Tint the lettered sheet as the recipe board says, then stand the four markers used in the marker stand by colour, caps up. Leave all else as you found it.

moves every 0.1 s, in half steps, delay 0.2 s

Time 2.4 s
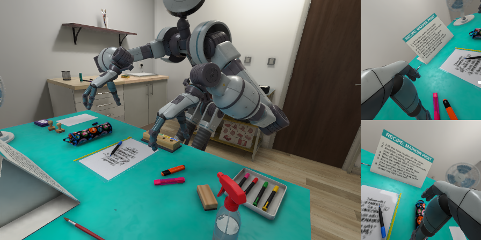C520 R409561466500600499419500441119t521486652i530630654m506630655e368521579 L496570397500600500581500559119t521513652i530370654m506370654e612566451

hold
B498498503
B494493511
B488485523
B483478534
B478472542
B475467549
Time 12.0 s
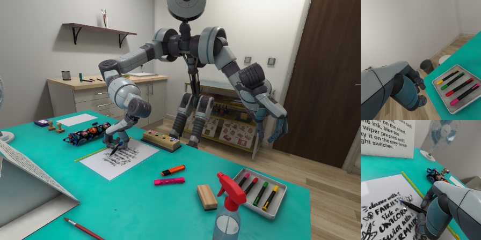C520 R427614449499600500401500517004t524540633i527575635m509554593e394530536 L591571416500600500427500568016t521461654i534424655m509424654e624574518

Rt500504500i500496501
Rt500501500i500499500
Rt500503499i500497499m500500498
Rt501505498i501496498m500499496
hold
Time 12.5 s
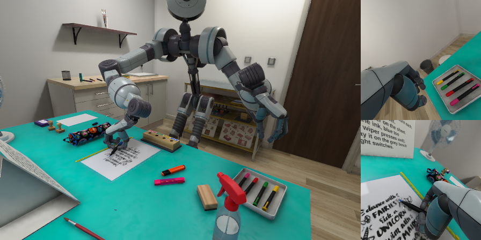C520 R427614449500600500401500517001t524541634i527571635m509554593e394530536 L591571416500600500427500568016t521461654i534424655m509424654e624574518

Rm500500496
Rm500500496
Rm500500496
Rm500500496
hold
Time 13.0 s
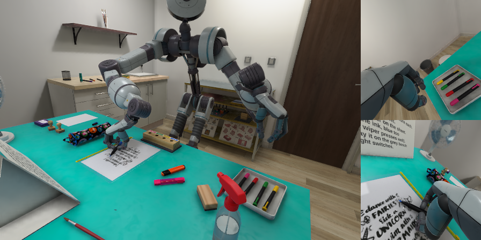C520 R427614449500600500401500517000t524542633i527571635m509554586e394530536 L591571416500600500427500568016t521461654i534424655m509424654e624574518

Rm500500496
hold
R500500500m500501497
R500496500
R500490500
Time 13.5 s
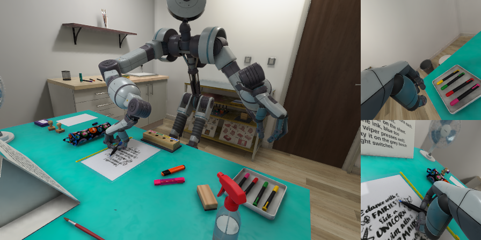C520 R427614449500600500401500517000t524542633i527571635m509554581e394530536 L591571416500600500427500568016t521461654i534424655m509424654e624574518

R500482500m500501498e492484497
R496464502500496500500e484474501
R492446504501492498500e475466506
R487422507501486498500e465454513
R484412511500482500500e457446517
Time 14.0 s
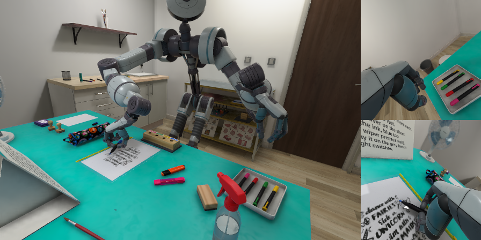C520 R427609449500600500401500515001t524542633i527571635m509555579e391525536 L591571416500600500427500568016t521461654i534424655m509424654e624574518

R480414513500478500500e455444523
R476430515501474498500e453450529
R472452517501470498500e452458536
R469476521503466500500e453468545
R467490523500464500500e454472550
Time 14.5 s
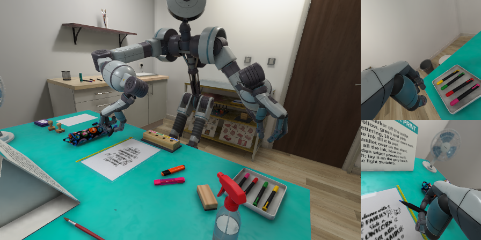C520 R422588452500600499400500496001t524542633i527571635m509555578e379512543 L591571416500600500427500568016t521461654i534424655m509424654e624574518

R466496522500462500500e453474555
R466502524501462498500e453480558
R466500522498462499500e455478562
R466500522498462499500
R465500523501462498500
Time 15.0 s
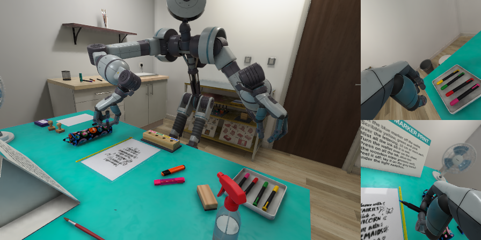C520 R413586458500600500407500463001t524542633i527571635m509555578e367505557 L591571416500600500427500568016t521461654i534424655m509424654e624574518

R465500523501462498500
R466500522498462499500
R466500522498462499500e466480567
R465500523500462497500e469478567
R466498522500462497500e472482569
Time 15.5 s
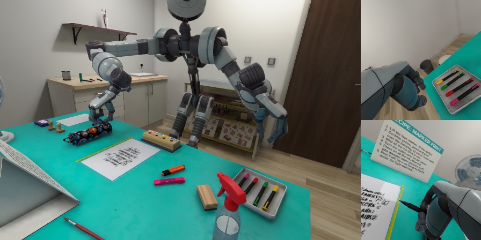C520 R404586464499600500426500433001t524542633i527571635m509555578e358500574 L591571416500600500427500568016t521461654i534424655m509424654e624574518

R465500523498462499500e476482567
R465500523498462499500
R466502524501462498500
R466500522501462498500
R464500520498462499500
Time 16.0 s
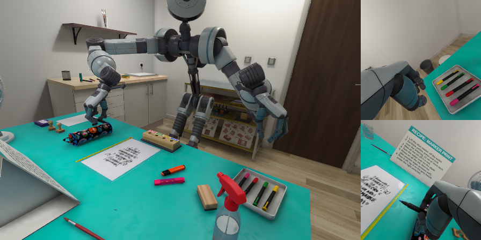C520 R395586470499600500454500411001t524542633i527571635m509555578e352496591 L591571416500600500427500568016t521461654i534424655m509424654e624574518

R465500523500462497500e488476551
R465500523500462497500e491470541
R464498520500462497500
R466502522501462498500
R466500522501462498500
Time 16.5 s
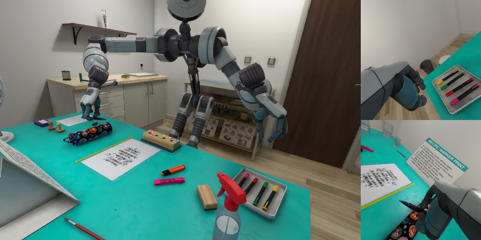C520 R386586476500600500487500401001t524542633i527571635m509555578e349489603 L591571416500600500427500568016t521461654i534424655m509424654e624574518

R466500522501460498500
R463500522500462500500
R463500522500462500500
R465500523501462498500
R466502522501460498500
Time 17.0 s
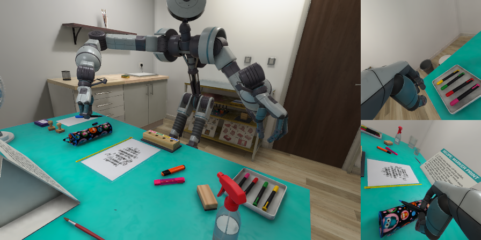C520 R377586482499600500522500402001t524542633i527571635m509555578e348484608 L591571416500600500427500568016t521461654i534424655m509424654e624574518

R466502522501460498500
R466502522500460500500
R466500522500462500500e501524506
R466500522500462500500e501518498
R466506522501462498500e502518491
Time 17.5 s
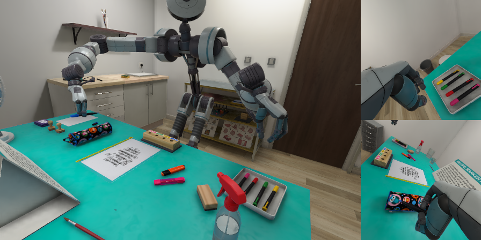C520 R367586488500600499557500418001t524542633i527571635m509555578e348492613 L591571416500600500427500568016t521461654i534424655m509424654e624574518

R469516521503462500500
R471538518502466501500
R473556515500470500500
R477580517502474501500e507542468
R480586513502478501500e510540464
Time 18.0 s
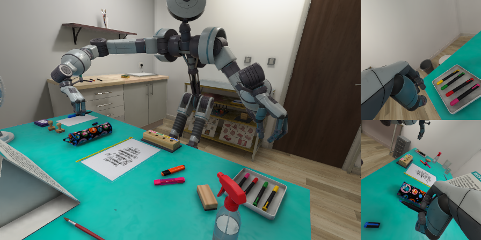C520 R360591493500600499579499438001t524542633i527571635m509555578e349499609 L591571416500600500427500568016t521461654i534424655m509424654e624574518

R487580510502484501500e510538467
R494560505500490500500e508532476
R496538505
R499520502
R498506499
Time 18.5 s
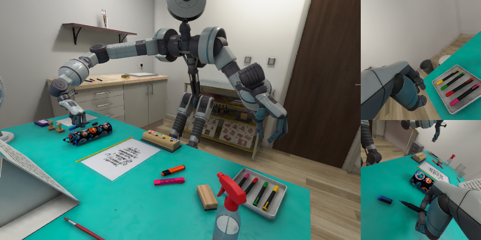C520 R356611496501600500587499451001t524542633i527571635m509555578e351508602 L591571416500600500427500568016t521461654i534424655m509424654e624574518

hold
hold
hold
R504502505496496502500t501507497i501494497
R510504510492492504500
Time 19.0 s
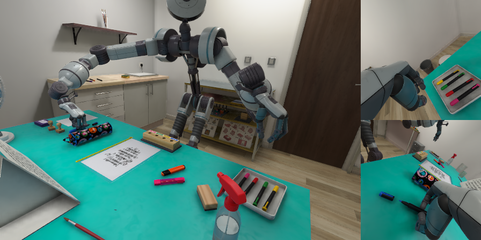C520 R356612495500600500587500451001t524542633i527571635m509555578e351508602 L591571416500600500427500568016t521461654i534424655m509424654e624574518

R512504517492492504500i501493497
R512502517493494502500t501507497
R509502517
R509502517
R507502518
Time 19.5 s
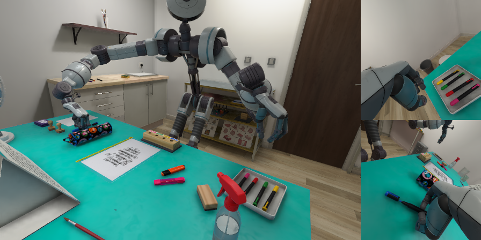C520 R358613499498600494590499456000t524543633i527570635m509555578e351509608 L591571416500600500427500568016t521461654i534424655m509424654e624574518

R504504518
R504504518
R507502518e498492516
R509502517e498490516
R507500518
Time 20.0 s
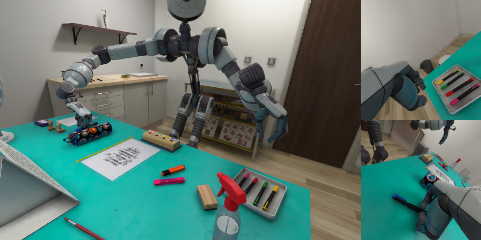C520 R360614504498600494590499456000t524543633i527570635m509555578e350508612 L591571416500600500427500568016t521461654i534424655m509424654e624574518

R507502518500500500500
R505500516
R505500514
R504500508
R502502504
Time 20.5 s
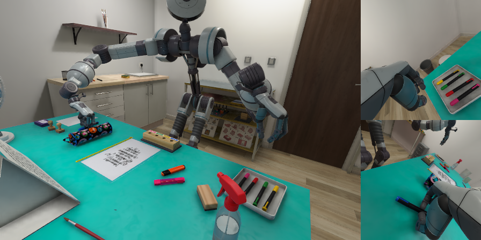C520 R362614508498600494590500456000t524543633i527570635m509555578e350507616 L591571416500600500427500568016t521461654i534424655m509424654e624574518

hold
hold
hold
Rt500504499i500497499
Rt499500500i500499500
Rt500499500i500501500
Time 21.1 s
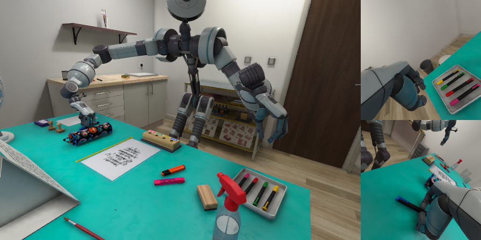C520 R362614508498600494590499456000t524543633i527570635m509555578e350507617 L591571416500600500427500568016t521461654i534424655m509424654e624574518

R500500500
Rt501499500i500501500
Ri500501500
Rt500495500i499506500m500500501
Rt500491500i498512499m500499507
